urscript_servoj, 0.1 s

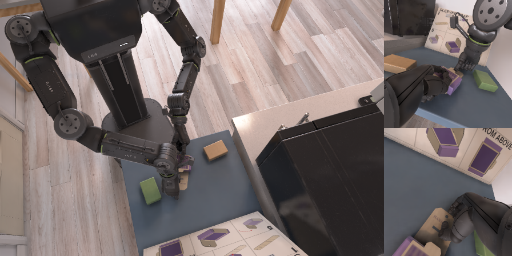R joints 68 3 -85 54 50 -71 91, 614 17 864, -17 28 -95, 82 -49 -29, 12, tips 15 23 91, 14 58 92, 5 37 62, -9 34 55, -18 33 50. L joints 5 30 -37 113 1 -37 95, 491 52 884, 31 -76 -56, -93 -37 -2, 0, tips 28 -66 79, 24 -92 102, 4 -34 54, -9 -32 49, -19 -32 46. Torso joints 773. Base. Camera 824 -62 1808, -38 23 -90, 47 88 2
servoj([1.1873, 0.0575, -1.4895, 0.9343, 0.8768, -1.2342, 1.5878]) # right
rq_move(218) # right
set_thumb([0.015, 0.023, 0.091]) # right
set_index([0.014, 0.058, 0.092]) # right
set_middle([0.005, 0.037, 0.062]) # right
set_ring([-0.009, 0.034, 0.055]) # right
set_little([-0.018, 0.033, 0.050]) # right
servoj([0.0939, 0.5163, -0.6469, 1.9642, 0.0195, -0.6483, 1.6647]) # left
rq_move(255) # left
set_thumb([0.028, -0.066, 0.079]) # left
set_index([0.024, -0.092, 0.102]) # left
set_middle([0.004, -0.034, 0.054]) # left
set_ring([-0.009, -0.032, 0.049]) # left
set_little([-0.019, -0.032, 0.046]) # left
set_torso([0.773])
set_base([0.000, 0.000, 0.0000])

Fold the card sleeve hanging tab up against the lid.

servoj([1.1984, 0.0668, -1.4521, 0.9371, 0.9398, -1.2620, 1.5424]) # right
rq_move(220) # right
set_index([0.014, 0.055, 0.092]) # right
set_ring([-0.009, 0.033, 0.055]) # right
set_little([-0.018, 0.032, 0.050]) # right
servoj([0.0981, 0.5178, -0.6496, 1.9609, 0.0339, -0.6612, 1.6670]) # left
set_thumb([0.028, -0.066, 0.080]) # left
set_index([0.017, -0.089, 0.103]) # left
set_base([0.000, 0.000, 0.0002])
